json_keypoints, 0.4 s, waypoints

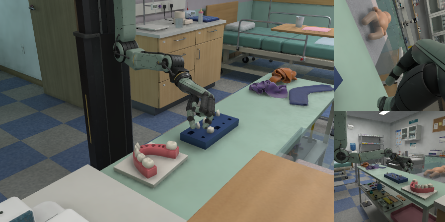R 585 -113 117, 35 -51 -78, 93 25 25, 13, tips 19 33 149, 21 79 150, 8 53 89, -13 49 79. Camera 1185 -882 605, -64 65 -41, 71 70 0
{"arm": {"points": [542.5, -51.7, 211.2, 569.0, -117.2, 112.8, 600.1, -108.8, 121.3], "thumb": [19.3, 33.5, 148.6], "index": [20.6, 79.1, 149.9], "middle": [8.3, 52.8, 89.4], "ring": [-13.2, 48.7, 79.4]}}

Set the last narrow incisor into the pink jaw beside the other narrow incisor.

{"arm": {"points": [485.9, 77.7, 180.6, 481.0, -3.2, 90.5, 514.4, -0.3, 92.3], "thumb": [19.5, 32.7, 148.6], "index": [20.5, 78.9, 149.9], "middle": [8.3, 52.9, 89.5], "ring": [-13.2, 48.7, 78.9]}}
